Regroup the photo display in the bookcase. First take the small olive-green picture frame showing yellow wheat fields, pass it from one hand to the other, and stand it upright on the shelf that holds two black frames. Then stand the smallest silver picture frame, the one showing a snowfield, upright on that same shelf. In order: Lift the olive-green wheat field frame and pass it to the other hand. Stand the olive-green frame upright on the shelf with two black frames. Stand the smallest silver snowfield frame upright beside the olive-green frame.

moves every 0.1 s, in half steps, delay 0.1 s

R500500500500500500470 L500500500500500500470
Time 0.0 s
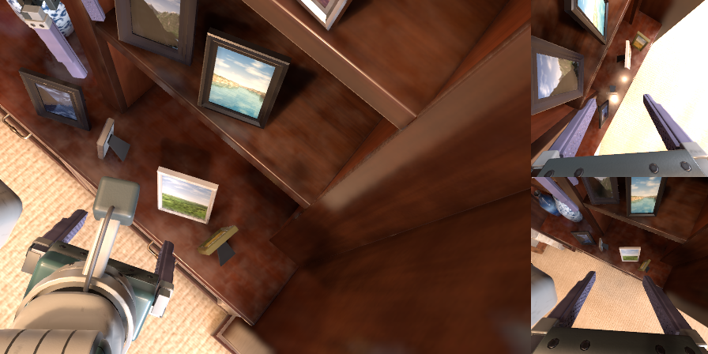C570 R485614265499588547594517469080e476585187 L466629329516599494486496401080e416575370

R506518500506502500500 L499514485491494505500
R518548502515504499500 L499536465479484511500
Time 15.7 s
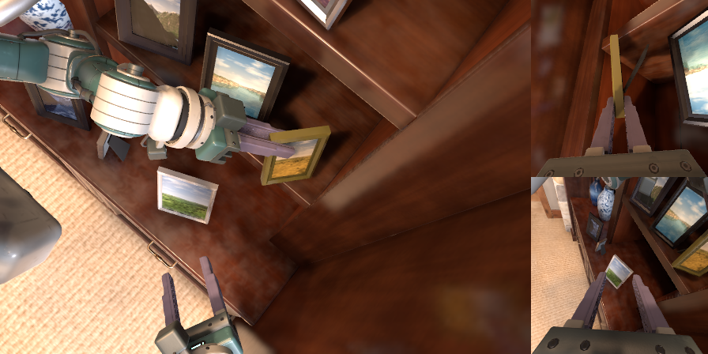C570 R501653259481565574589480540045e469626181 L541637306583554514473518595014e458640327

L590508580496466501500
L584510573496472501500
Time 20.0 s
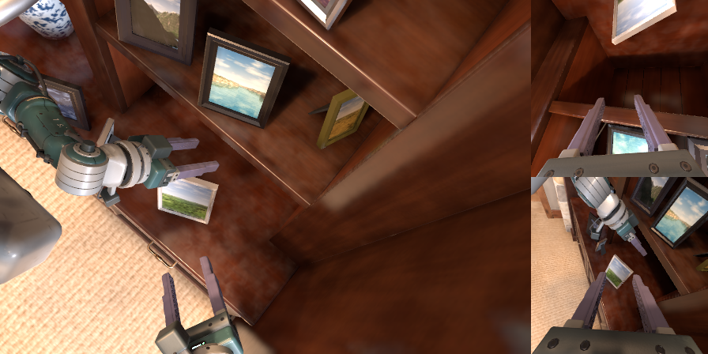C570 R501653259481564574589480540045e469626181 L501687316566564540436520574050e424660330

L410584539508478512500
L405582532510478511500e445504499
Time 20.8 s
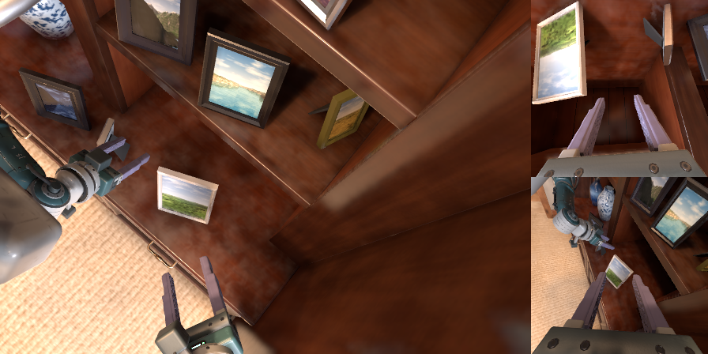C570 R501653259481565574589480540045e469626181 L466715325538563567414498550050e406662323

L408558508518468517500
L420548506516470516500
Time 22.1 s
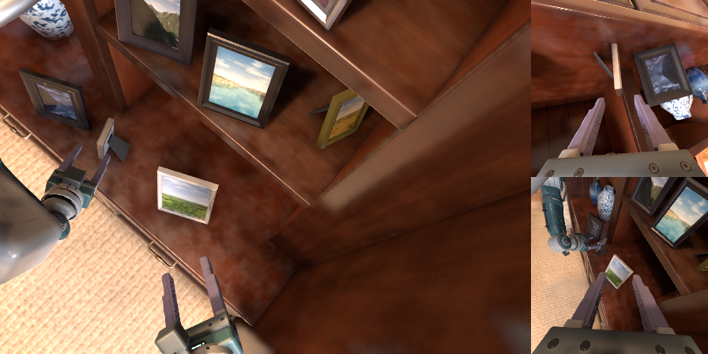C570 R501653259481564574589480540045e469626181 L447731330511556582406480526050e408664311

L506538536500500500500
L506532536
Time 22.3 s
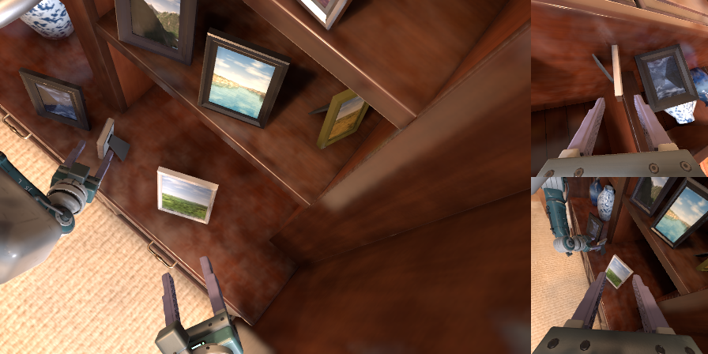C570 R501653259481565574589480540045e469626181 L447735334511556582406480526050e410664311

L505526534
L504522530
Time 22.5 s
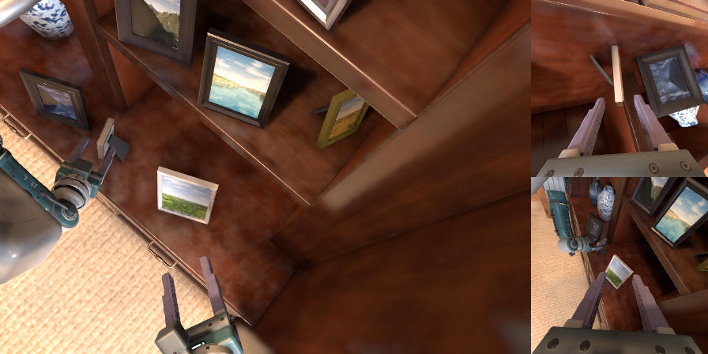C570 R501653259481565574589480540045e469626181 L448737336511556582406480526050e412664312

L504516526
L503514520
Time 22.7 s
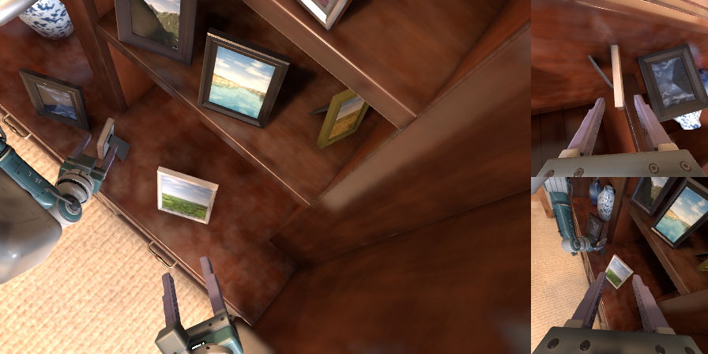C570 R501653259481564574589480540045e469626181 L448739339511556582406480526050e413664312

L502508512
hold
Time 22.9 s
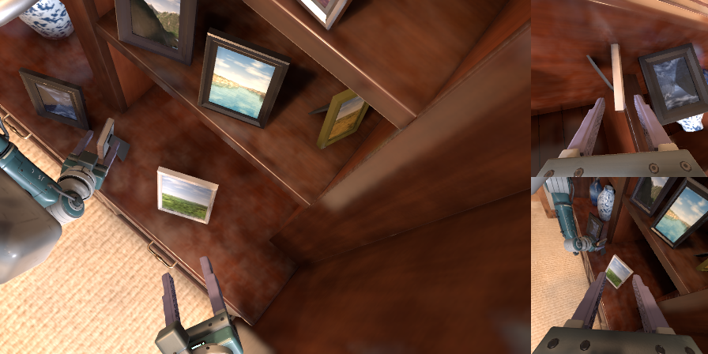C570 R501653259481564574589480540045e469626181 L448741341511556582406480526050e413664313

hold
L500500500500500500460
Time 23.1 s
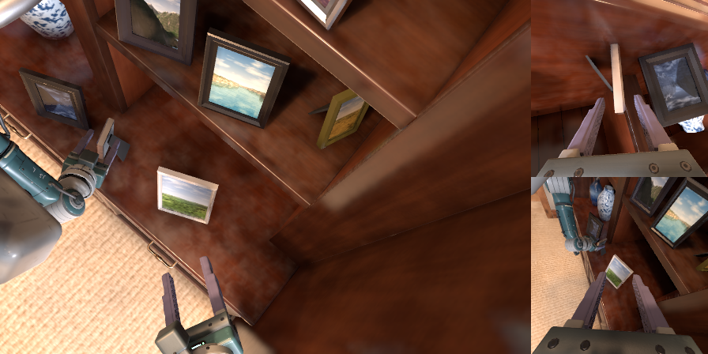C570 R501653259481565574589480540045e469626181 L449741341511556582406480526050e413664313

L500500500500500500460
L500500500500500500460
L500500500
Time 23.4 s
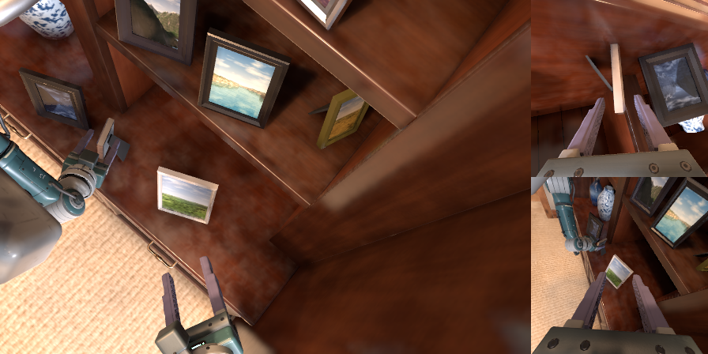C570 R501653259481564574589480540045e469626181 L449741341511556582406480526046e413664313

L500500500500500500460
L500500500500500500463
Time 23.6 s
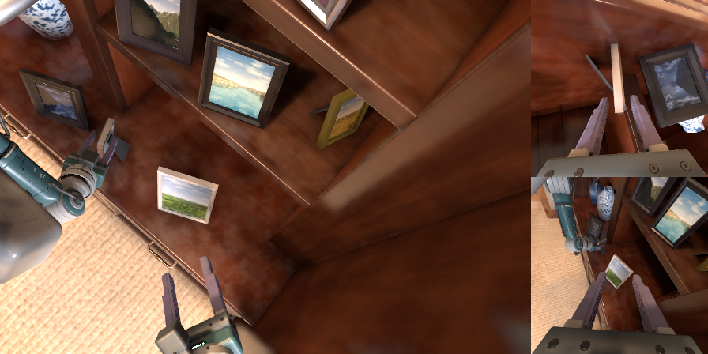C570 R501653259481564574589480540045e469626181 L449741341511556582406481526028e413664313

hold
hold
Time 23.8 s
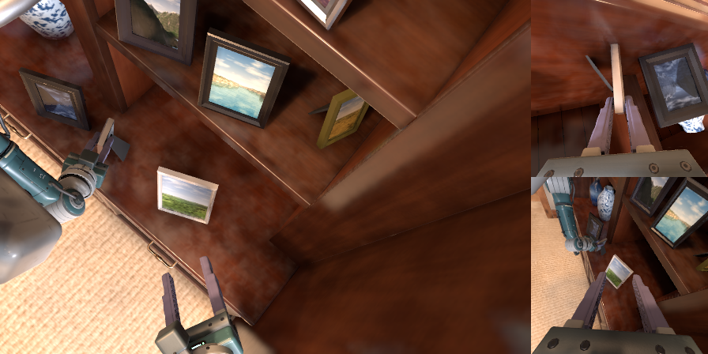C570 R501653259481564574589480540045e469626181 L449741341511556582406481526014e413664313

L500500500
hold
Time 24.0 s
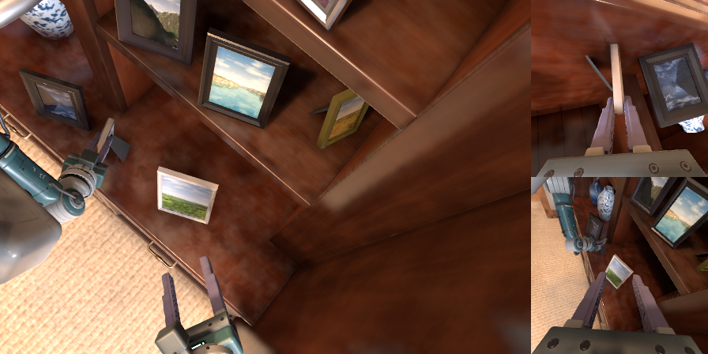C570 R501653259481564574589480540045e469626181 L449741341511556582406481526014e413664313

L500498500
L500484500
L500464500
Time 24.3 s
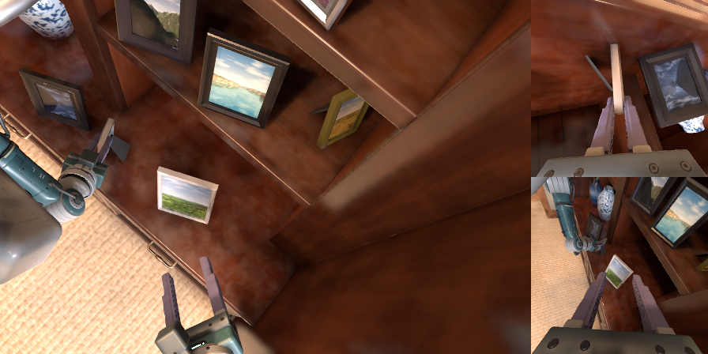C570 R501653259481565574589480540045e469626181 L449739341511557582406481527014e413664313

L500438500e463494542
L501418502
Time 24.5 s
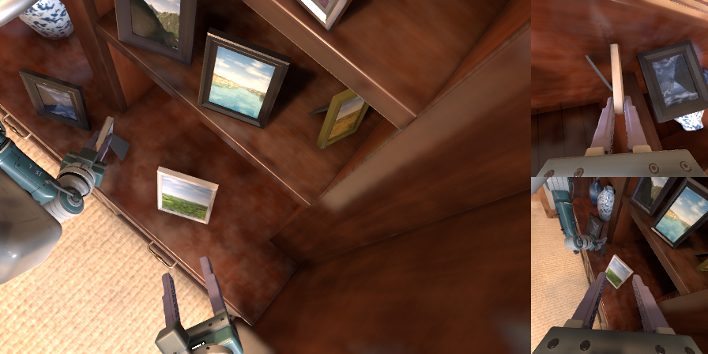C570 R501653259481564574589480540045e469626181 L449733341511557581406481527014e409663317

L501412502
L498420501
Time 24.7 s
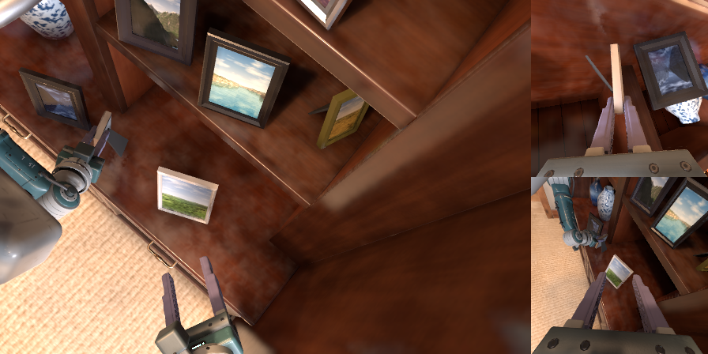C570 R501653259481564574589480540045e469626181 L449727341511557581406481527014e405662321

L500446500
hold
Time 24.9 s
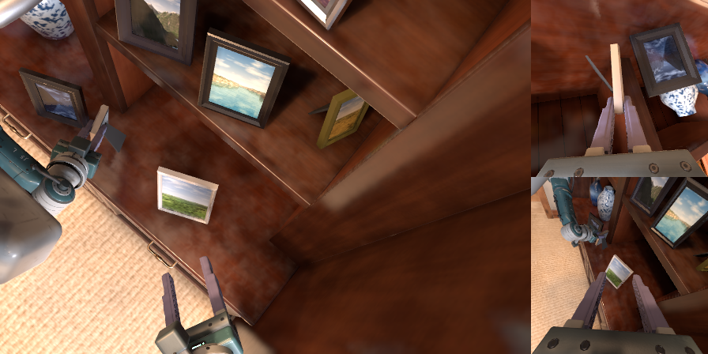C570 R501653259481564574589480540045e469626181 L448721341511557581406481527014e403662323

L501494502
hold
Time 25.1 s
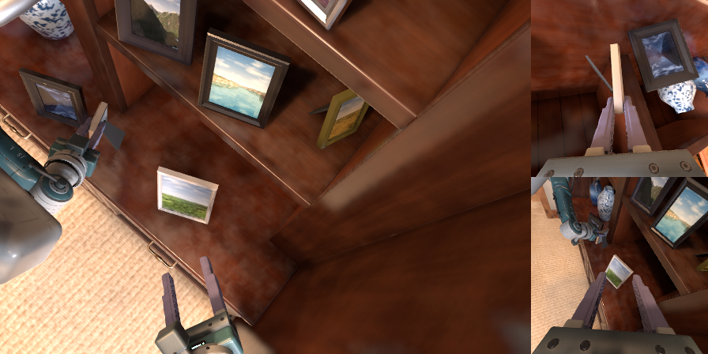C570 R501653259481565574589480540045e469626181 L448720341511556582406480526014e403662323

hold
L502490482494510494500
L504480461487520487500
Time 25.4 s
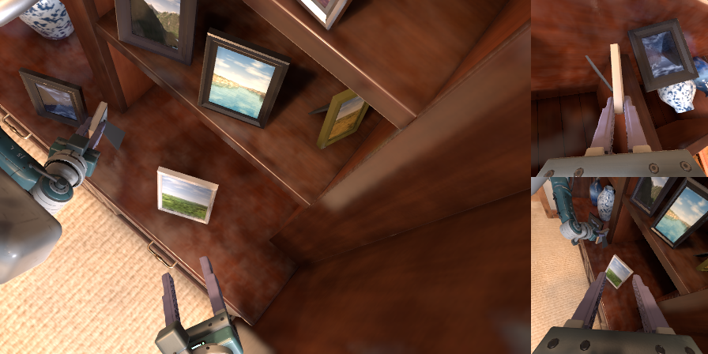C570 R501653259481565574589480540045e469626181 L449719340513557581406482528014e402661324

L507468439479532482500
L511464431474536479500
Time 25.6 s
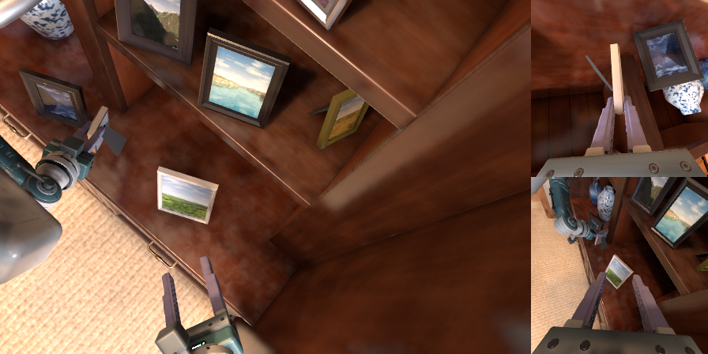C570 R501653259481564574589480540045e469626181 L449716333527562573409492541014e398660326

L521462425470538480500e469476540
L528464421468540479500e482476542
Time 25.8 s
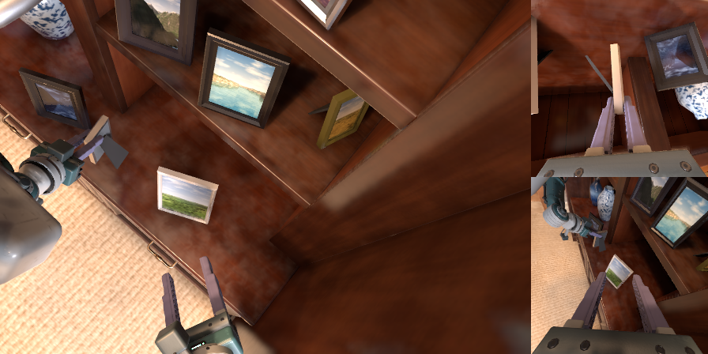C570 R501653259481564574589480540045e469626181 L451713328537566565413500550014e394657330

L541468421464538480500
L549472420463538483500
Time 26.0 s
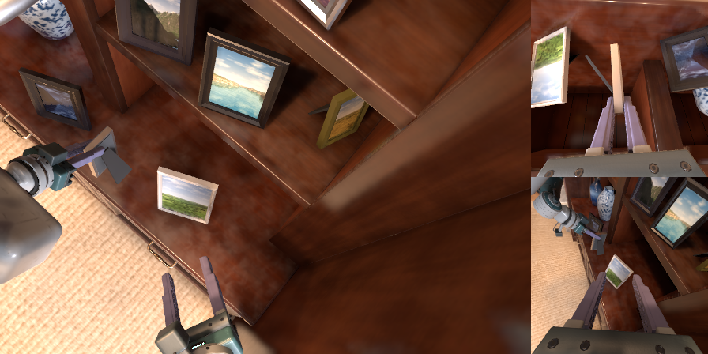C570 R501653259481564574589480540045e469626181 L455709318551571548423514562014e394655334

L562478422459538486500
L574480425458536489500
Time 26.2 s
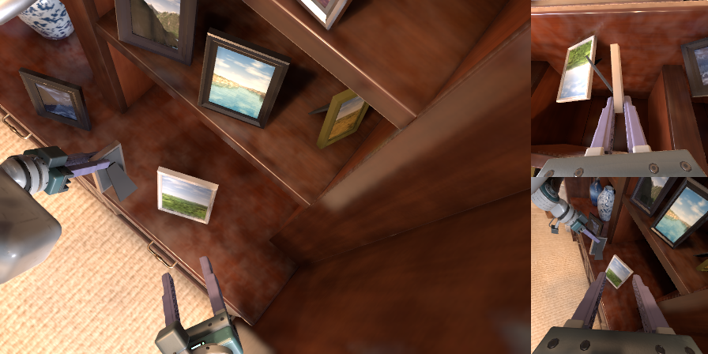C570 R501653259481564574589480540045e469626181 L459708313558573536429523567014e394654337

L588478428457534491500
L597468436460534492500e561494538
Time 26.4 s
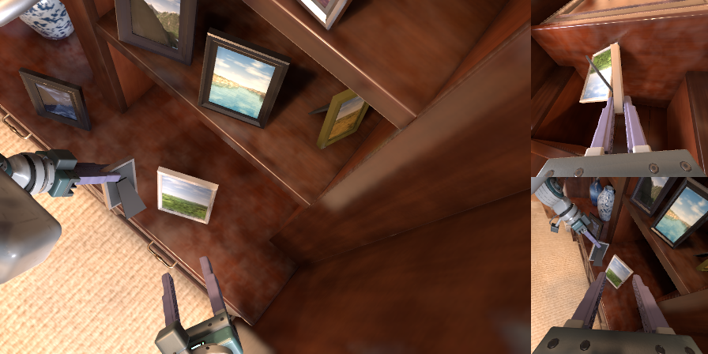C570 R501653259481564574589480540045e469626181 L469706304564576515440537571014e398654340

L602452447466530492500e572494537
L601434462475526494500
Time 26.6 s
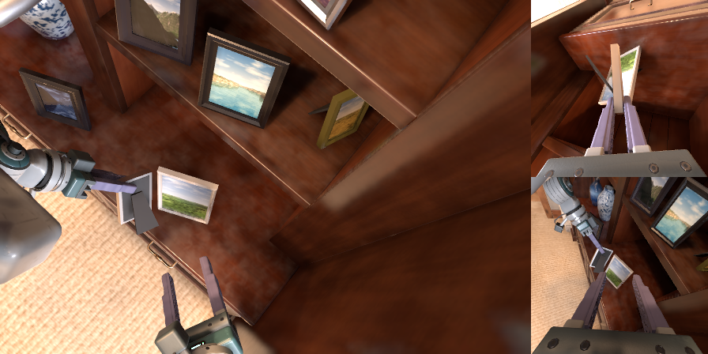C570 R501653259481564574589480540045e469626181 L479701300566575500448546572014e405653344

L597420474483522493500
L592412484489518493500
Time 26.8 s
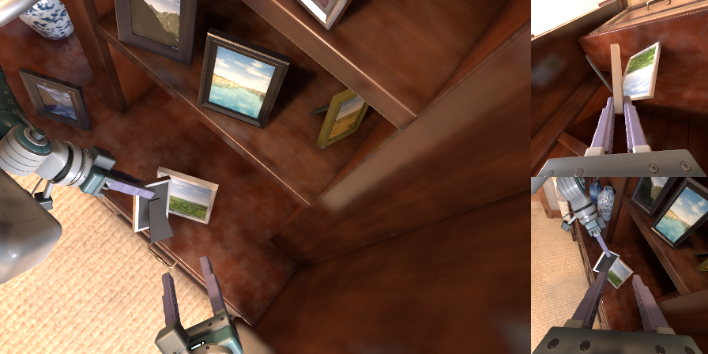C570 R501653259481564574589480540045e469626181 L485695298567574494452549573014e412652346

L586406492496514493500
L582404498500512494500
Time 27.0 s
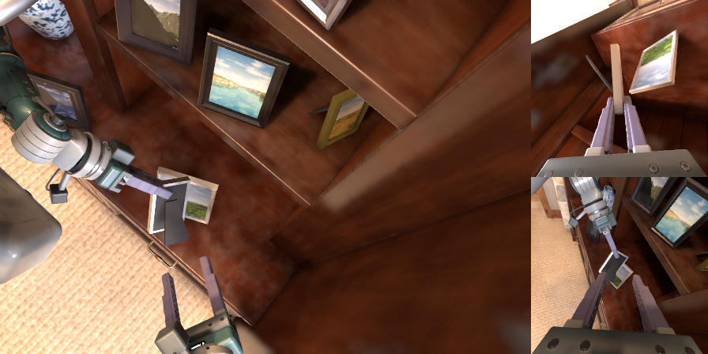C570 R501653259481564574589480540045e469626181 L494687297568573489457552574014e419651346

L577400502502510493500e583478504
L574398507504508492500e583472502
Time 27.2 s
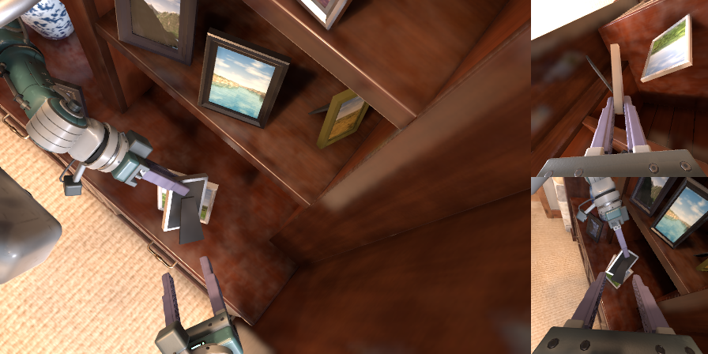C570 R501653259481564574589480540045e469626181 L503675297569571486461552576014e427650347

L571398512506506494500e583468497
L571398512508506493500e581464490
